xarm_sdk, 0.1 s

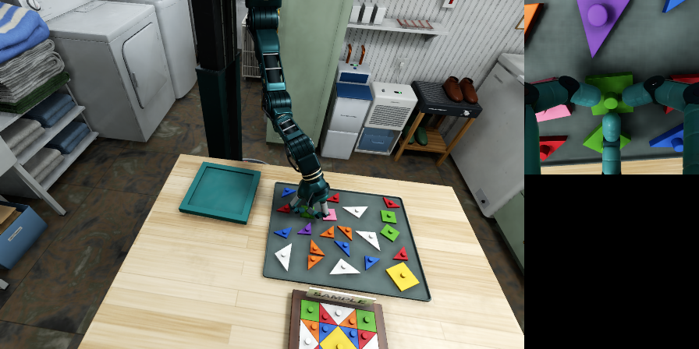R 429 -501 16, 0 0 -100, -90 43 0, 24, tips 0 -20 136, 18 10 136, -18 10 136. Base. Camera 428 -1043 732, -20 66 -73, 94 33 4
arm.set_servo_cartesian([429.0, -500.9, 16.4, -179.9, -0.1, -115.3])
arm.set_gripper_position(138)
arm.move_thumb(0.0, -20.3, 136.2)
arm.move_index(17.5, 10.1, 136.5)
arm.move_middle(-17.6, 10.1, 136.5)
base.move(0.0, 0.0, 0.0)

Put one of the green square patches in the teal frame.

arm.set_servo_cartesian([429.0, -501.1, 12.3, -179.8, -0.2, -115.3])
arm.move_thumb(0.0, -20.5, 137.0)
arm.move_index(18.0, 9.8, 136.6)
arm.move_middle(-18.0, 9.8, 136.6)
